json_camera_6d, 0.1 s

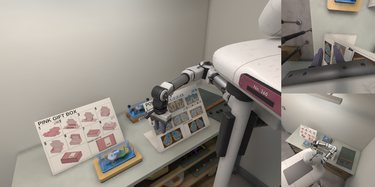R 108 196 851, 8 88 48, -72 -28 63, 34. Base. Camera 730, -9 -88 -46
{"arm": {"position": [0.108, 0.196, 0.851], "rotation": [-0.691, 0.391, -0.608, -0.719, -0.283, 0.635], "gripper": 0.034}, "base": [0.000, 0.000, 0.000]}

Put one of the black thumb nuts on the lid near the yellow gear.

{"arm": {"position": [0.161, 0.182, 0.870], "rotation": [-0.645, 0.409, -0.645, -0.759, -0.252, 0.600], "gripper": 0.034}, "base": [0.000, 0.000, 0.000]}
